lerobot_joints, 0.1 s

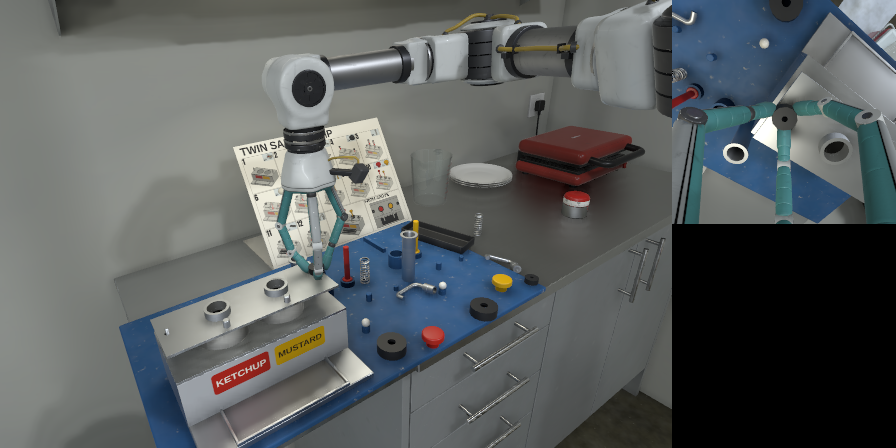R joints 73 81 -75 105 -94 89 165, 424 -413 152, 0 0 -100, 79 62 0, 20, tips 0 -16 199, 14 9 199, -14 8 199. Torso joints 498. Base. Camera 381 203 525, 1 -90 -43, -100 2 -6
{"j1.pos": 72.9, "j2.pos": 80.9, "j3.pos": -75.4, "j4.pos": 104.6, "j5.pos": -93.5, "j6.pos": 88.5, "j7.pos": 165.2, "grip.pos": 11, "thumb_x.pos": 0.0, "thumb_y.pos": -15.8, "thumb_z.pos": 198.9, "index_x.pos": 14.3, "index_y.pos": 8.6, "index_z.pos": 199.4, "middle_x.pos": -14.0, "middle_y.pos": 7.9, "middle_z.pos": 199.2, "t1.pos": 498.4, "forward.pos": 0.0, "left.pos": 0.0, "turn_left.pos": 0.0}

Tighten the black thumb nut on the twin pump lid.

{"j1.pos": 74.1, "j2.pos": 80.8, "j3.pos": -76.6, "j4.pos": 104.6, "j5.pos": -93.3, "j6.pos": 88.6, "j7.pos": 168.5, "grip.pos": 3, "thumb_x.pos": 0.0, "thumb_y.pos": 2.6, "thumb_z.pos": 192.5, "index_x.pos": -11.8, "index_y.pos": -6.3, "index_z.pos": 187.5, "middle_x.pos": 10.9, "middle_y.pos": -4.3, "middle_z.pos": 188.3, "t1.pos": 498.5, "forward.pos": 0.0, "left.pos": 0.1, "turn_left.pos": 0.0}
